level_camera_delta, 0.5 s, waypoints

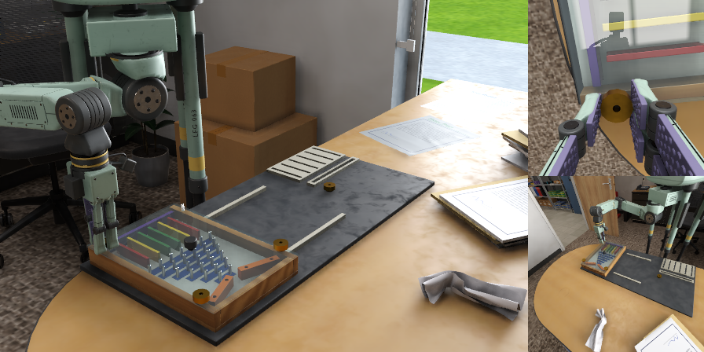R -309 590 1024, 0 100 0, 69 0 -72, 25. Base. Camera 668, -1 42 91, 100 1 0

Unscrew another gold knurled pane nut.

R500500500500371500494 B500500500
